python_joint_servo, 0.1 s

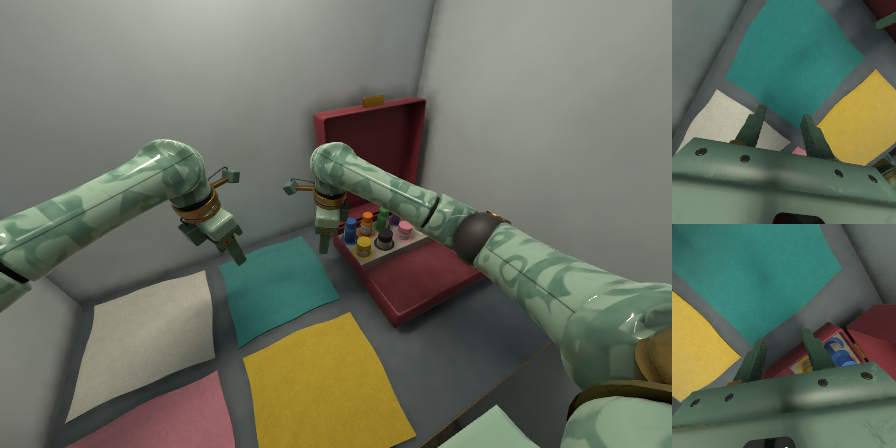R joints 65 31 -51 85 103 -122 18, 562 -200 121, 8 9 -99, 90 -43 3, 51. L joints 90 9 -81 68 114 -103 28, 566 5 170, 5 -14 -99, -89 -46 2, 50. Torso joints 319. Camera 150 -36 565, 68 -32 -66, -43 -90 0
right.servo_j([1.139, 0.537, -0.897, 1.480, 1.796, -2.136, 0.315])
right.gripper.move(0.051)
left.servo_j([1.567, 0.160, -1.418, 1.194, 1.986, -1.805, 0.485])
left.gripper.move(0.050)
torso.move(0.319)

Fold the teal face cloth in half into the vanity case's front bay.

right.servo_j([1.154, 0.469, -0.920, 1.393, 1.773, -2.157, 0.183])
left.servo_j([1.503, 0.156, -1.393, 1.151, 1.921, -1.759, 0.303])
